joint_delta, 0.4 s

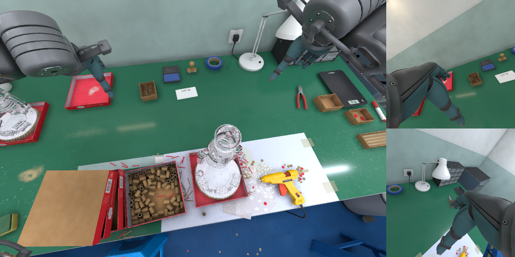R joints 97 34 -75 93 -119 105 -90, 610 -162 1204, 4 12 -99, 78 -62 -5, 96, tips 15 -12 123, 21 106 124, 4 106 125, -13 107 122. L joints -21 116 34 127 76 -81 95, 484 343 1169, 9 -2 -100, -76 -65 -5, 96, tips 15 12 123, 21 -106 124, 4 -106 125, -13 -107 122. Torso joints 367. Base. Camera 221 14 1510, 43 10 -90, 23 -97 0

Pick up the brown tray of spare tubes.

R500501500504501502501500 L502496499504499499501500 B571528432
